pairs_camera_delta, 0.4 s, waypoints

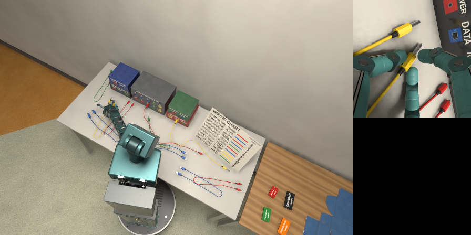R -509 -104 1858, 0 -47 88, 91 -37 -20, 19, tips 0 -17 153, 15 9 153, -16 9 153. Base. Camera 2449, 8 -46 -88

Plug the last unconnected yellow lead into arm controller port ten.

position x=+0 y=+2 z=+4 rotation rx=-0.3 ry=+0.1 rz=-0.1 grip=-18 thumb thumb_x=+0 thumb_y=+8 thumb_z=-3 index index_x=-11 index_y=-6 index_z=-5 middle middle_x=+10 middle_y=-6 middle_z=-5
